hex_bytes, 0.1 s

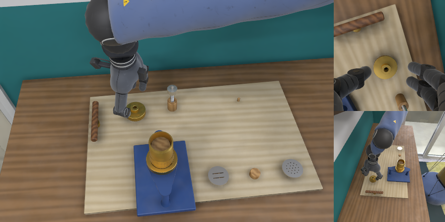R -106 688 548, -1 99 17, 30 -16 94, 68, tips 0 -46 177, 15 44 178, -15 44 178. Camera 1551, -1 81 59, 100 1 0

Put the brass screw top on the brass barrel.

8008008008008008008D7800800800800800800800800800
